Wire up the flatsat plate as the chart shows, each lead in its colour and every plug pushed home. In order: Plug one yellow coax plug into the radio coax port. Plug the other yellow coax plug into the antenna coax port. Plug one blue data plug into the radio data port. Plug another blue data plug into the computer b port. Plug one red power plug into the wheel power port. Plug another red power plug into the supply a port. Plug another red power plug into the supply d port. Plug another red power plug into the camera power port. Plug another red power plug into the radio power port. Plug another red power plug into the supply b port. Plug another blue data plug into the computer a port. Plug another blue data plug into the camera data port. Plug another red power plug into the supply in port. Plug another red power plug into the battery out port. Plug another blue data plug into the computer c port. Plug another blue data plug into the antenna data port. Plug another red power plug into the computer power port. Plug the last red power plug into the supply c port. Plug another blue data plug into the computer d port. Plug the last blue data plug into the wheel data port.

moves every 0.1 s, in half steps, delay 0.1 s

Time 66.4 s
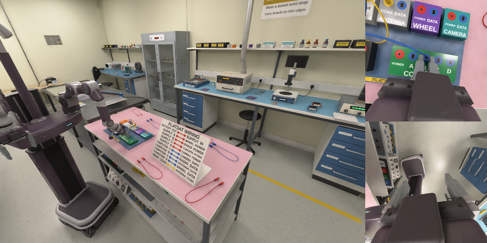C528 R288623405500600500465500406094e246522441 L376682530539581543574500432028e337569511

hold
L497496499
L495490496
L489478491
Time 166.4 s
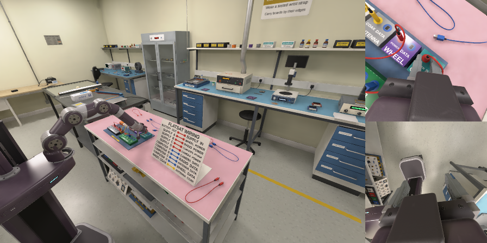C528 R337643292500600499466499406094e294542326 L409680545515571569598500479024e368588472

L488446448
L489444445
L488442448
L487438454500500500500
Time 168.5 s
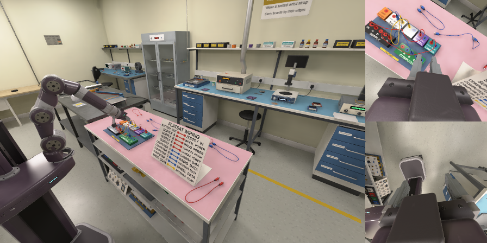C528 R337643292500600499466499406094e294542326 L389630509519570569596500474024e338544438

B511499500
B523499500
B535499500
B545498500
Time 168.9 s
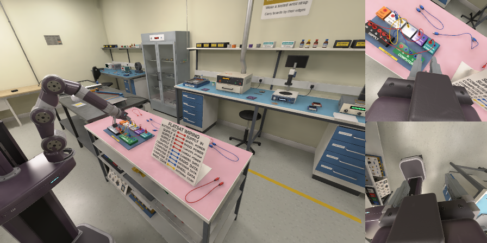C528 R340642291501600499466499406094e298542325 L392630508519570568596499474024e342544436

B554497500
B561497500
B564497500
B565497501
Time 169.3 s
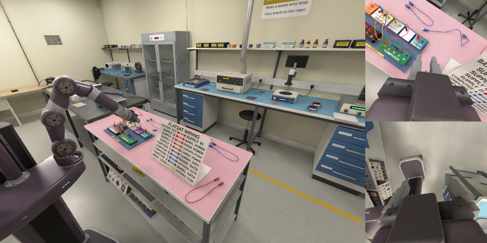C528 R361643282500600499466499406094e319542316 L414630499519570569596500474024e362544428

B565497501
B562497500
B556497500
B548498500
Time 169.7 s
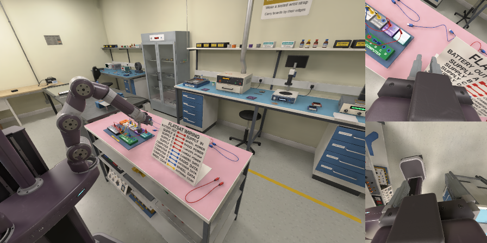C528 R387643271500600499466499406094e344542305 L439630488519570569596500474024e387544417

B538498500
B527499500
B515500500
hold
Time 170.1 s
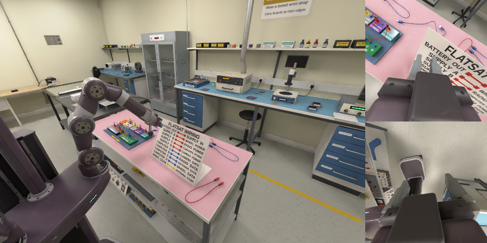C528 R403643264500600500466499406094e359542299 L455630481518570569597500474024e403544410

hold
hold
hold
hold
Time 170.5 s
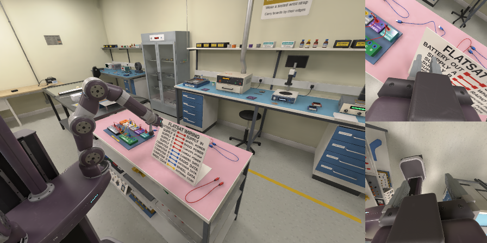C528 R403642264500600499466499406094e361542299 L455630481519570569597500474024e404544410

hold
hold
hold
L496502486498496497527
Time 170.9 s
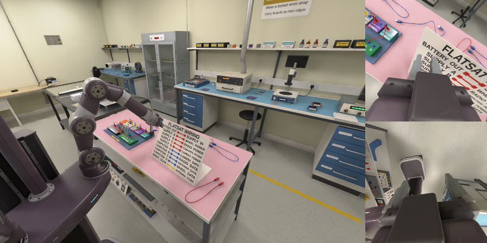C528 R404643264500600499466499406094e361542298 L456630481519570569596500474024e404544410

L494508468495490492500
L490518443489484483500
L486528421486478478500
L489530408482474476500
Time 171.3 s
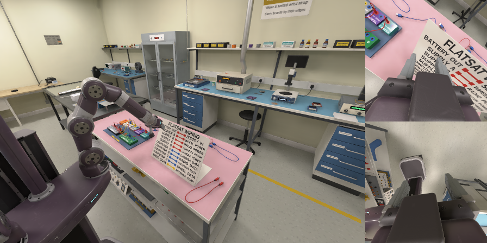C528 R404643264500600499466499406094e361542298 L455632475519572567598493481051e403543407

L499530406481474474500
L524524411483476470500
L550516418485478465500
L569508423484478460500
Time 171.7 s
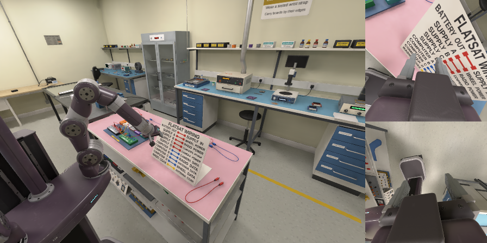C528 R403643264500600499466499406094e361542298 L456638455522575562596472501051e401544402

L580504425483478459500
L583502426483476459500
L583502426482476457500
L583502426479476456500
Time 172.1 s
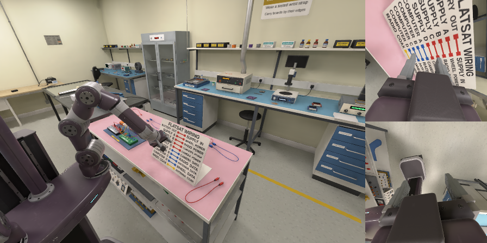C528 R404643264500600499466499406094e361542299 L471639439533574558582447521051e406546398

L583502426477474456500
L583502426474472455500
L583502426471472454500
L583504429470470453500
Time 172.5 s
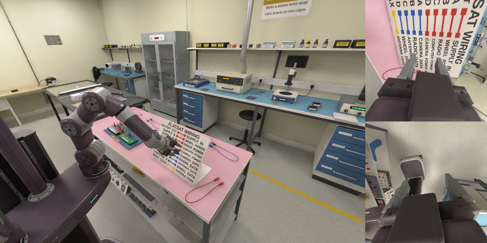C528 R404643264500600499466499406094e361542299 L489640423545571554556430546051e414551393

L583510433468468454500
L583526447468464457500
L581542463467460459500
L581556475466458462500
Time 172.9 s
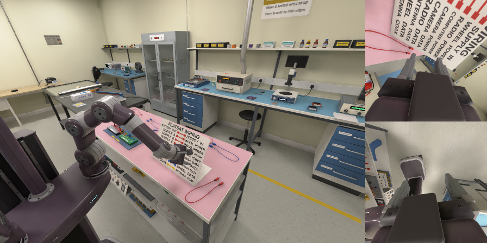C528 R404643264500600499466499406094e361542299 L506643410554567551518432571051e424560388

L580562480465456460500
L579566483465456456500
L577566484465456453500
L577566484464458452500
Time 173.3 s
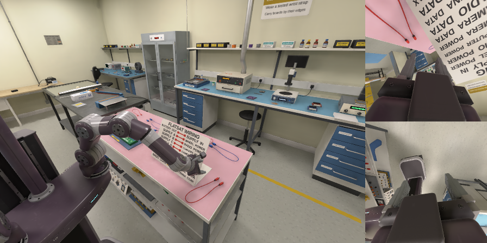C528 R404643264500600499466500406094e361542299 L524656405555565552475453585051e438576384

L577566484464460452500
L567564490468466457500
L554558496476476466500
L537546502486486478500
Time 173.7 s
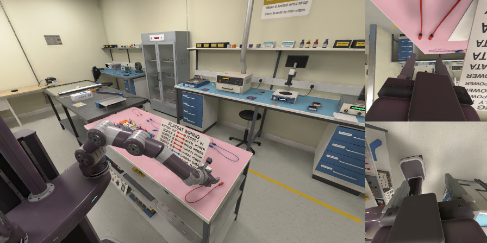C528 R404643264500600499466500406094e361542299 L540671402559560554440488579051e449597381

L519532504
L508518505498500494500
L502506503
L498502501
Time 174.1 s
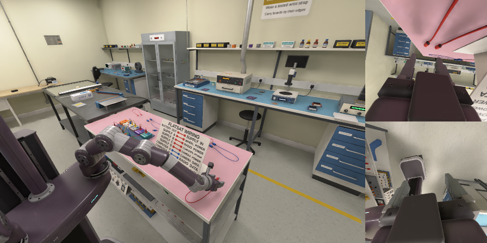C528 R404643264500600499466500406094e361542299 L545678403561558554434499575051e452607381

hold
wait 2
L498498501
hold
L498498504
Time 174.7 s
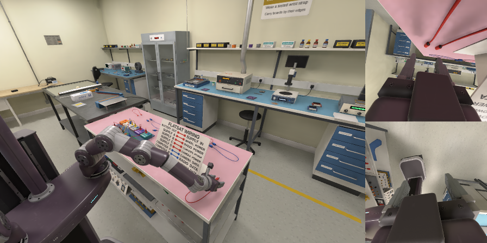C528 R404643264500600499466500406094e361542299 L546679403562557554435500576051e452608382

hold
hold
hold
L506504506500500500477
L513514513
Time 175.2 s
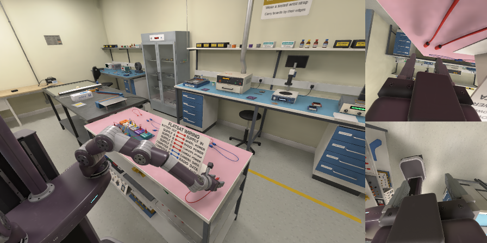C528 R404643264500600499466499406094e361542299 L545679403562557554435500576051e452608382

L522522519498498501500
L526528522
L521530518
L512530511
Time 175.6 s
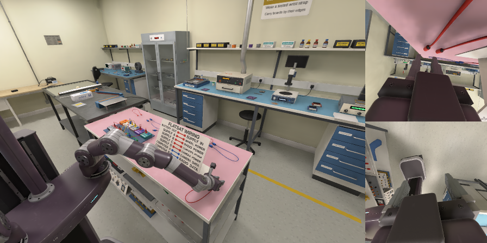C528 R404643264500600499466500406094e361542299 L550684407561558554434500575028e456615384

L506524506
L501516502
L498510501
L498506501
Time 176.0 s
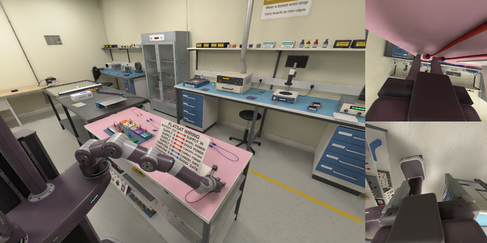C528 R404643264500600499466500406094e361542299 L552689408561558554434500575028e457621384

hold
hold
hold
L497502499
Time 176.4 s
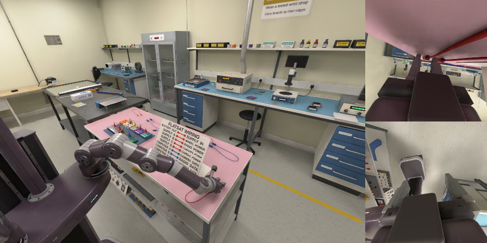C528 R403643264500600500466500406094e361542298 L552689408562557554434500575028e457622384

L496498498500500500472
hold
hold
hold
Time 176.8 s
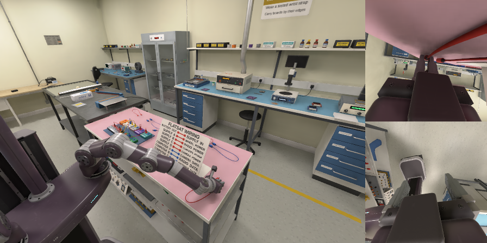C528 R404643264500600499466499406094e361542299 L552689408562557554434500575011e457621384

L497496499
L497486499
L498472501
L496450500501500502500
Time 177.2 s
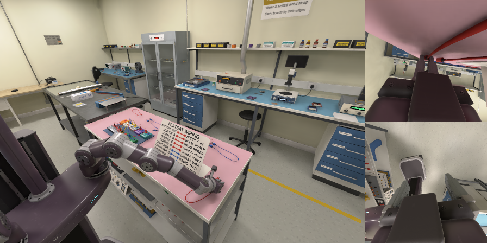C528 R404643264500600499466499406094e361542299 L552689408562557554434500575011e457621384

L491432501502500503500
L485416502503500505500
L479408504507502507500
L472404504510504508500
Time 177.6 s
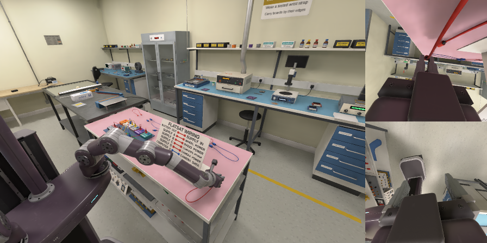C528 R404643264500600499466499406094e361542299 L551676408561558554434498576011e455608384

L468402506510504508500
L468400506509502506500
L472400504509502504500
L478398502509504499500
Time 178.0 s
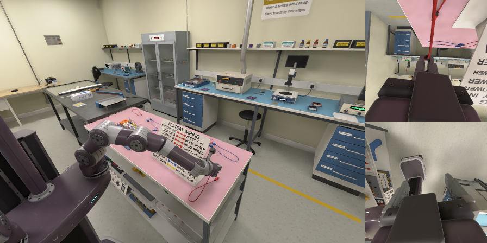C528 R404643264500600499466499406094e361542299 L545656409560557556437490577011e449590385

L485396502510504496500
L492394503509502492500
L498394501508502490500
L501394502507502488500
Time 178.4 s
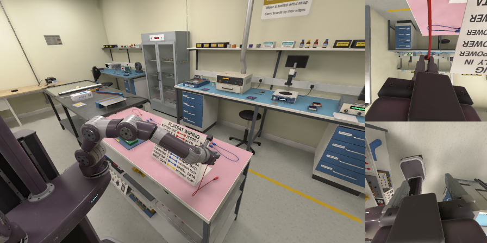C528 R404643264500600499466499406094e361542299 L541634409563551558439487578011e442577385

L501394502509502487500
L503392501508502486500
L500392500508502486500
L500392500506502484500
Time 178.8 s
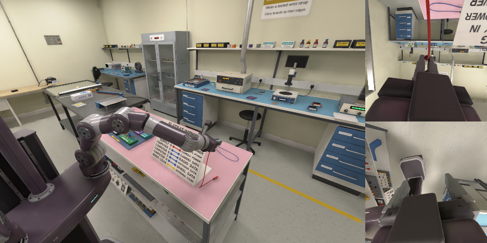C528 R404643264500600499466499406094e361542299 L542612410569542559439488579011e437569386

L501394502508502483500
L501394502507502481500
L500392500507500481500
L500392500507500481500
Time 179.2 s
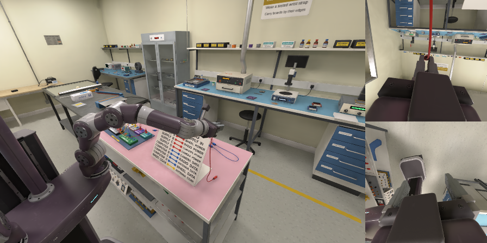C528 R404643264500600499466499406094e361542299 L542589410574530560439491579011e432563386

L500392500507500481500
L500398500504500481500
L500406500504500481500
L500426500504500483500
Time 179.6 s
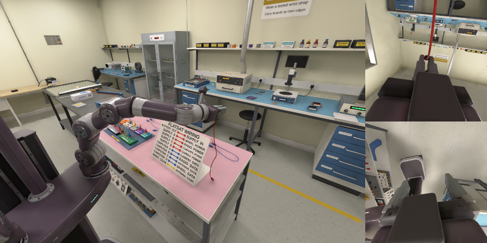C528 R404643264500600499466500406094e361542299 L542567410577518561438496578011e430559386

L498450501502498489500
L498476501
hold
hold
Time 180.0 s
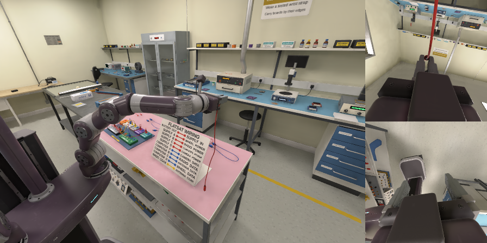C528 R404643264500600499466500406094e361542299 L542556410577511562437500578011e430558386

hold
hold
hold
hold
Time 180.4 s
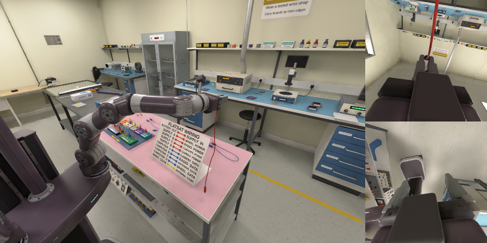C528 R404643264500600499466500406094e361542299 L542556410577511562437500578011e430558386

L496498500
hold
hold
hold
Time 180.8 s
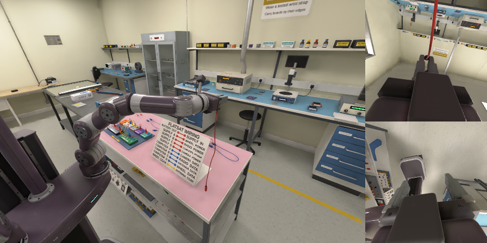C528 R404643264500600499466500406094e361542299 L542556410577511562437500578011e430558386

hold
hold
L494496499510502505500
L491494494524502511500
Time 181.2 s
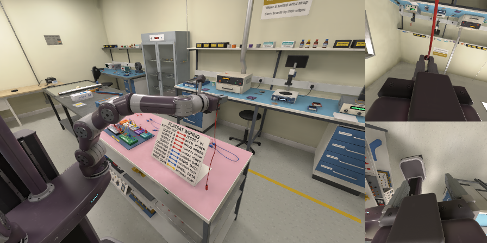C528 R404643264500600499466500406094e361542299 L542556410577511562437500578011e430558386

L486492490543500520500
L483494485559500526500
L481494481570500531500
L480492480574498534500
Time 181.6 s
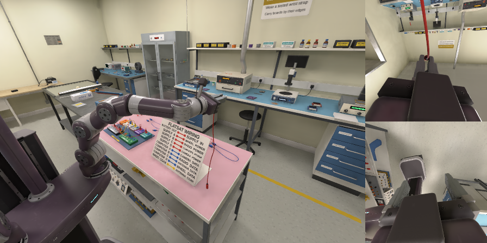C528 R404643264500600499466499406094e361542299 L540555408577502564440469573011e428558385

L480490480575498533500
L482490479575498533500
L482492479576496530500
L482492479575496528500
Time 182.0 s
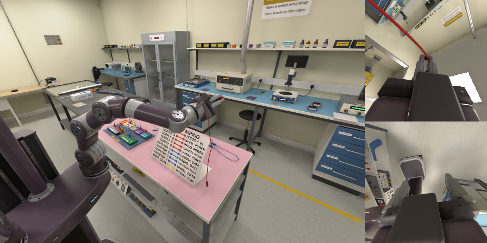C528 R404643264500600499466499406094e361542299 L536554403577486562453422541011e425557384

L482492476575496525500
L482494476574494524500
L481492477575494521500
L482492476574494519500
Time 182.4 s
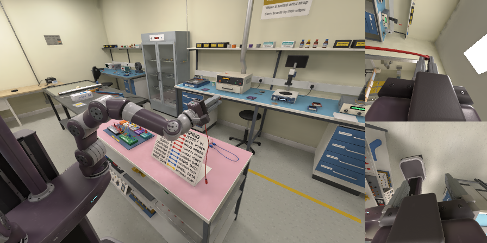C528 R404643264500600499466500406094e361542298 L533553398579469552470405489011e422556384

L482492476572494516500
L482494476570494513500
L479494475570494510500
L481494474568494506500
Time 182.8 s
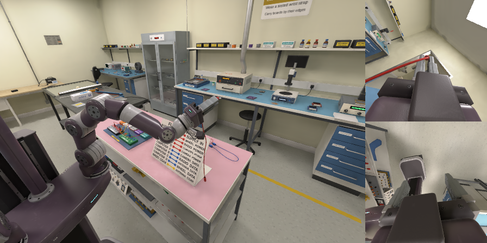C528 R404643264500600500466500406094e361542298 L529552392582455535483422440011e419555386

L481492474568494502500
L480494472567494500500
L478494473565494499500
L478494473563494495500
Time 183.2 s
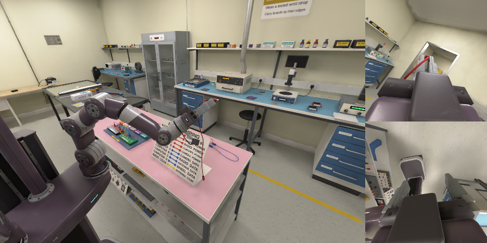C528 R404643264500600500466500406094e361542298 L526551386582445514490461408011e417554389

L479496475563494491500
L480496472561494487500
L480496472559496484500
L478496473559496481500
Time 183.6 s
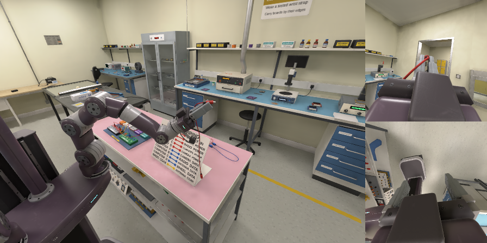C528 R404643264500600500466500406094e361542298 L521551380579439491494508400011e415554391

L477496475557496478500
L477496475556496476500
L476496473554498473500
L476496473553498468500
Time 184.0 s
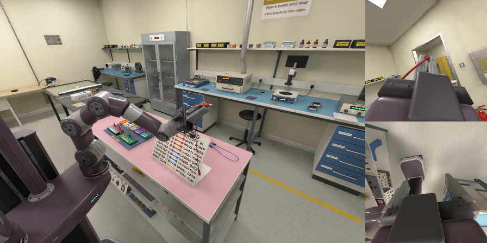C528 R404643264500600499466500406094e361542298 L517551373570437467503549413011e416555394

L477496475551500465500
L476496473549502462500
L474498474550502459500
L474498474549502454500
